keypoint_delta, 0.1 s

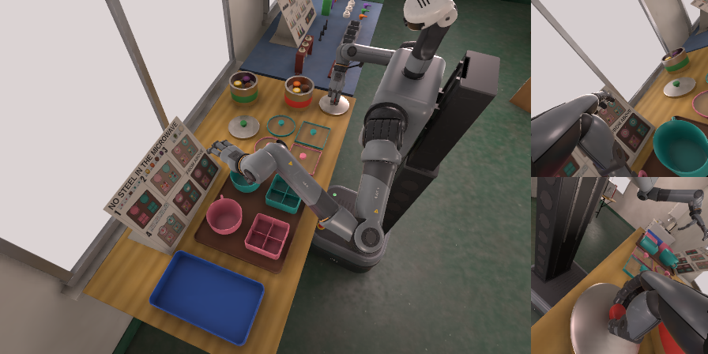R 343 984 1123, 0 100 0, -35 0 -94, 25, tips 17 27 123, 25 68 125, 6 69 124, -14 43 56. L -116 787 575, -18 96 20, 66 27 -70, 96, tips 17 37 107, 32 -130 106, 6 -131 108, -21 -131 103. Base. Camera 1026, -1 83 56, 100 1 0

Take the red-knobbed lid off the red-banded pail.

R500500500501500504498500496t500498500i500502500m500502500r500500500 Lt500500500m500500500r500501500 B500500500
